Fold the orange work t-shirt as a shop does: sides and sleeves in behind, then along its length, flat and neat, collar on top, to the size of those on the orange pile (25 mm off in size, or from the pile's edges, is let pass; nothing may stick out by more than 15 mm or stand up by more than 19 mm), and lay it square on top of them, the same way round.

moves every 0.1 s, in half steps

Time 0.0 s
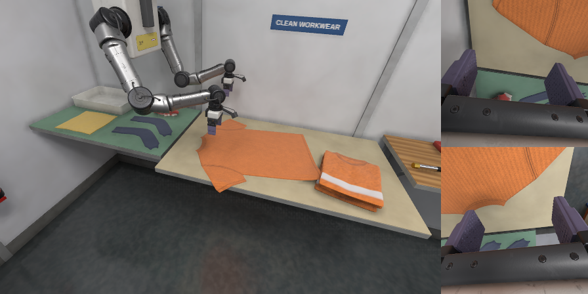C534 R500637490500600500475500403094e421594468 L519633609500600500475500403094e442614614

hold
R496494495499504498500 L501498497
R489486490497510497500 L504494494499502498500
R484482485495516498500 L508490490498504496500
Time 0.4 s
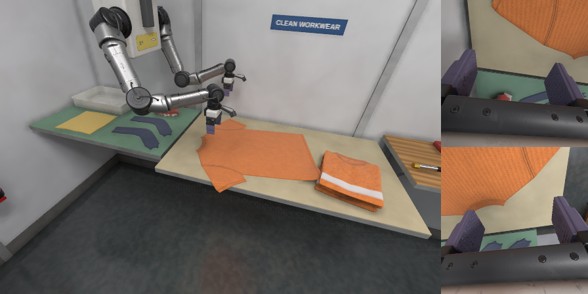C534 R498635488501600498470499405094e420594467 L519632608501600500474500403094e442614613

R483478482495520498500 L510488489498506496500
R482474480494520496500 L510486489499506498500
R479472479494522496500 L509484487498506496500
R477470478492524497500 L511484486498506496500
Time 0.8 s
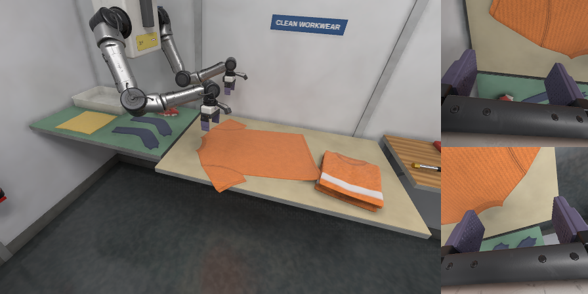C534 R494629484503600493455495411094e416594464 L522629605504600498470499405094e444613613

R474468477491526495500 L513484485498506496500
R474466472491528495500 L513482485497506495500
R471464471491530495500 L514482483497508495500
R471462469491530495500e479486472 L514480483498508496500
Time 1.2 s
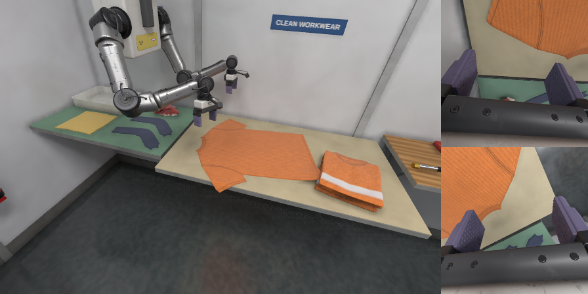C534 R488621478505599485436492424094e411594460 L525625602507600497464499407094e447611612

R469462470491532495500e481468458 L514480483498508496500
R470460468489532494500e482456451 L515480480497508495500
R468460468489532494500e482452451 L517478479497508495500
R466458469491534495500e483450453 L515478480496508495500
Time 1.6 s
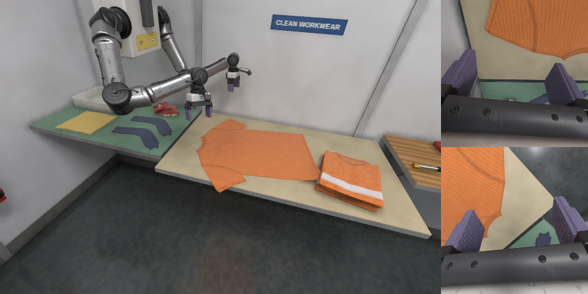C534 R481613471505597476419490442094e406585450 L528620598510599494459499409094e450609610

R465456468491534495500e484448455 L516480482496508495500
R467456467490534493500e483444457 L516480482497508495500
R467458467490534493500e482444460 L516478482497508495500
R466460469491534495500e483442464 L516478482497508495500
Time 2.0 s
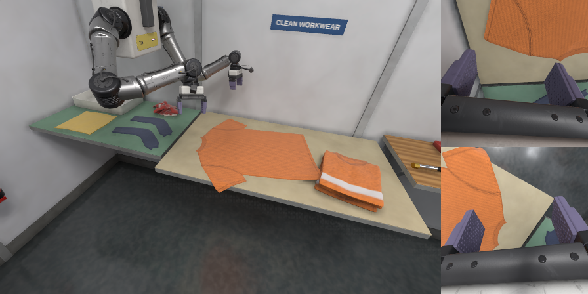C534 R473603464502595468406491466094e402573441 L532616594513599491453499412094e453607609

R466460469491532495500e484442465 L516478482497508495500
R469460470491532495500e484446470 L515480480497508495500
R469462470491532495500e483454477 L513480481497508495500
R470462472491530495500e482456480 L513480485497508495500
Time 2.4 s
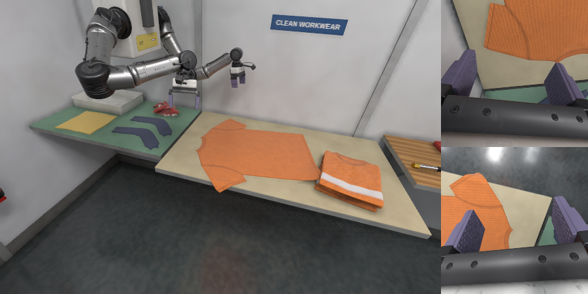C534 R466594457497592462401493491094e398562434 L535611589517598489448499415094e456605607

R470464474491528495500e483458482 L513482485498508496500
R473466475492526497500e484460483 L513484485498506496500
R476468476492524497500e485464487 L511484486497506495500
R477472480494522496500e486464489 L509486487498506496500
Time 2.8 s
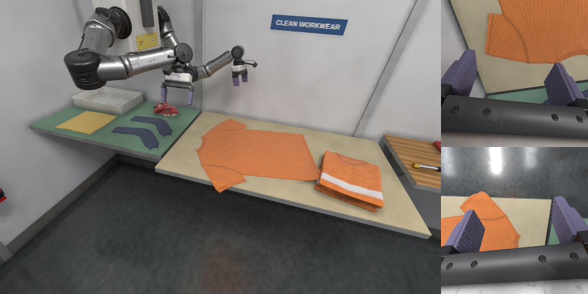C534 R461587452492590457401497510094e395553430 L537608586519597486443500418094e458603606

R478476481494522496500e486466489 L509486487498506496500
R481476482494520496500e487470491 L510488489
R483478486495516498500e488474492 L507490490499504498500
R489486490497510499500 L504492494
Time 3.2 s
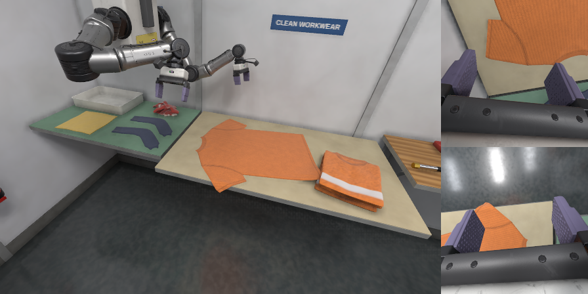C534 R457582449489588455403500524094e392546428 L539605584520597485441500420094e460601605

R496494495
R499500498500502500500 L502500499499500498500
R500500500
hold
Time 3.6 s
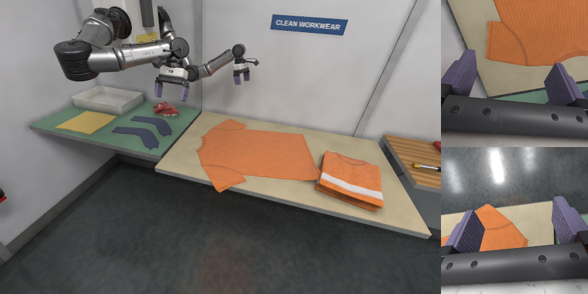C534 R456582448488588455403500525094e391546428 L539605584521597485441500420094e460601605

R506500504500496500500
R516500506500488500500
R524500509503482501500e516492501
R527500512504480500500e519490502
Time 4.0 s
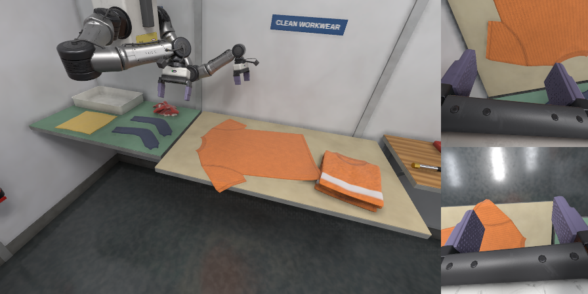C534 R460582450492589455401499516094e393545429 L539605584521597485441500420094e460601605

R532500512504478500500e519494502
R534502513504476500500
R537500514504474500500
R538500516504472500500
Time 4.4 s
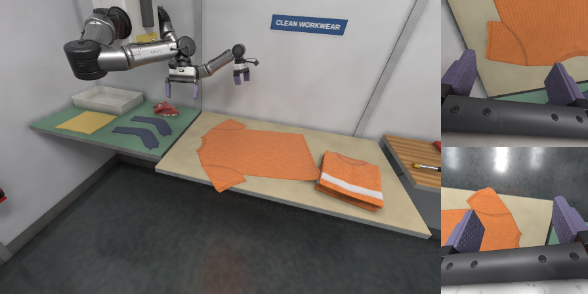C534 R468582453500590457400499497094e398545429 L539605584521597485441500420094e460601605

R541500517504470500500
R543502518506470499500
R544500519506468499500
R547500520506466499500
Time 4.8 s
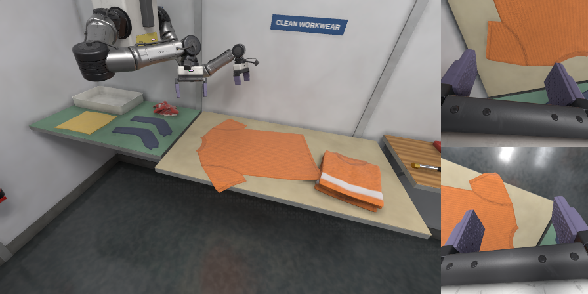C534 R477582457510592462404499473094e403546431 L539605584521597485441500420094e460601605

R551500521504466500500
R559500523503464501500
R564500524501464502500
R564500524501464502500
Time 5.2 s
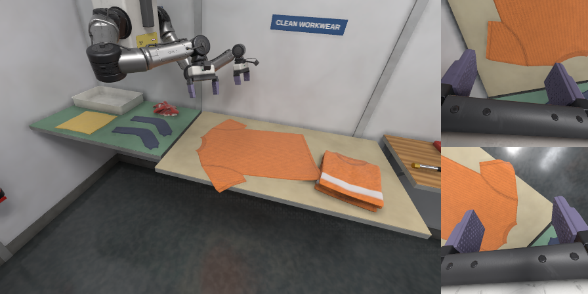C534 R490582462518593468414498448094e411547434 L539605584521597485441500420094e460601605

R564500525503464503500
R564500525503462503500e544496519
R564500525503462501500e545494521
R564500525501464502500
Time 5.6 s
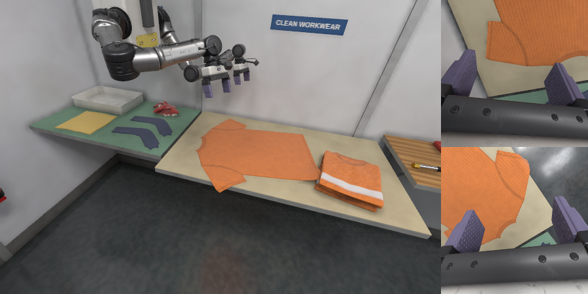C534 R505582468524594476433498426094e421547439 L539605584521597485441500420094e460601605

R562500524501464502500
R561500523503466501500e542510529
R558500522503466503500e540510530
R557500524502466504500e540500530
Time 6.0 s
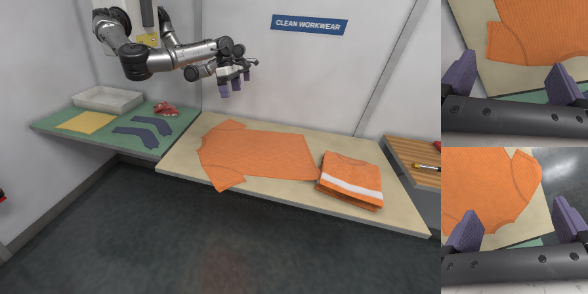C534 R518583473527595485454498411094e431548445 L539605584521597485441500420094e460601605

R555500523501468502500e539492528
R551500521501472502500e538494529
R546500519501474502500
R544498519502474499500
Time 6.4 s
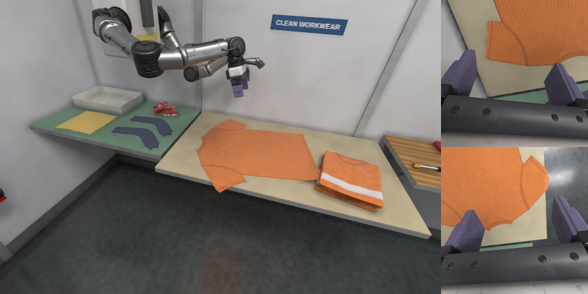C534 R529583477528596491475498403094e439547452 L539605584521597485441500420094e460601605

R541500517503476501500
R538500516501478502500
R534500513501480502500
R530500513501482502500
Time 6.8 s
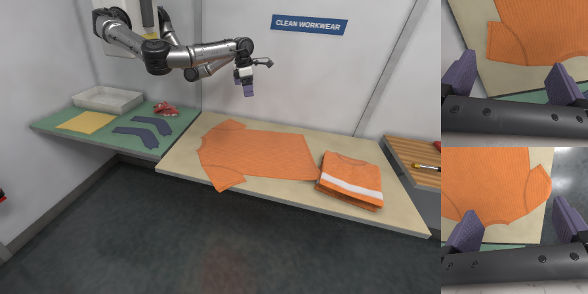C534 R537583481527596497491500400094e446546458 L540605584521597485441500420094e460601605

R521500508500488500500
hold
hold
hold
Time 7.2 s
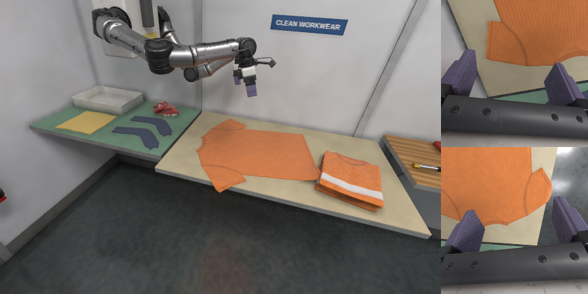C534 R539583481527596498495499400094e448546461 L539605584521597485441500420094e460601605

R500500500 Le507502519
Le515504548
Le522504567
Le526500572
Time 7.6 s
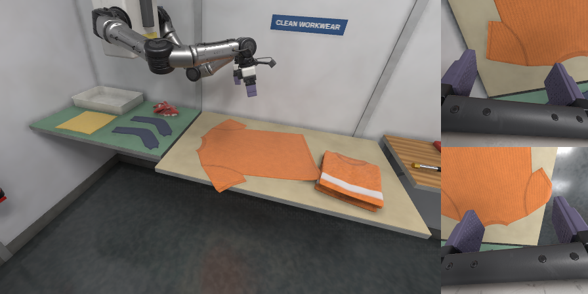C534 R539583481527596498495499400094e448546461 L539605584521597485441501420094e463602614

Le528494571
Le528488571
Le530482570
Le529476568
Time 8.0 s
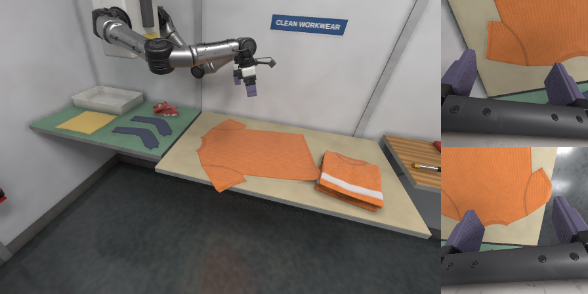C534 R539583481527596498495499400094e448546460 L539605584521597485441501420094e469599629

Le531470567
R500500500 Le532466565
Le532462560
Le530456557
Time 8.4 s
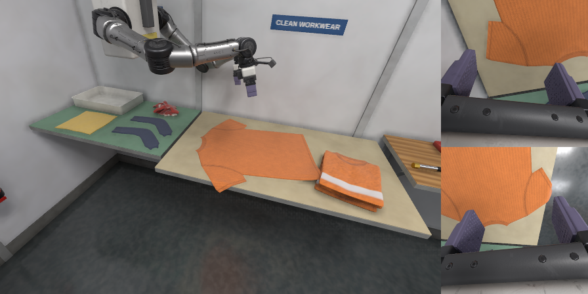C534 R539583481528596498495499400094e448546460 L540605584521597485441501420094e475593642

L500500500500500500500
hold
R500500500
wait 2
L500500500
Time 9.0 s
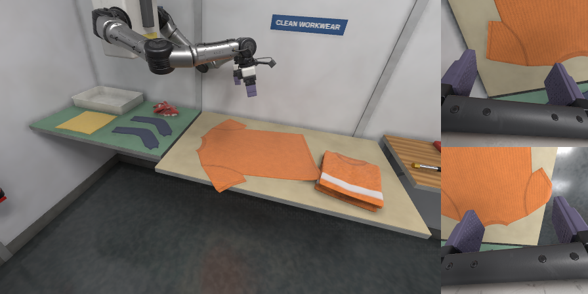C534 R539583482527596498495499400094e448546460 L539605584521597485441501420094e475593642

B500496500
B500486500
B499472499
B499460499
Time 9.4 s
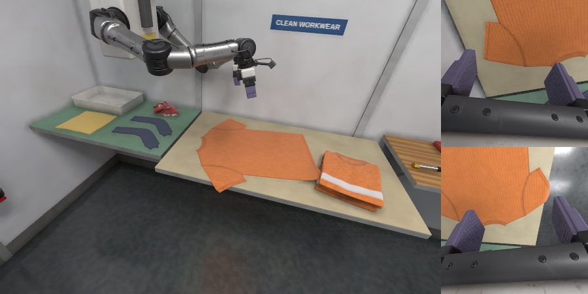C534 R537583476528596498495499400094e446546455 L538605578521597485441501420094e473593636

B499450499
B499443499
B499439499
B498438499
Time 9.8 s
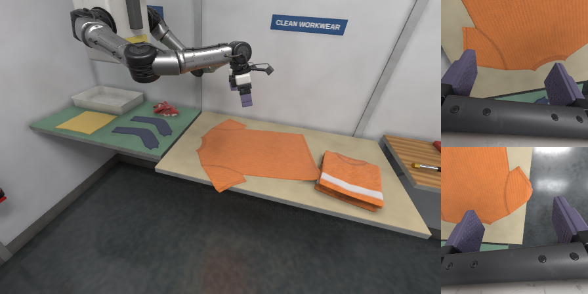C534 R530583452527596498495499400094e439546431 L531605554521597485440501420094e467593613

B499440499
B499444499
B499451499
B500460499
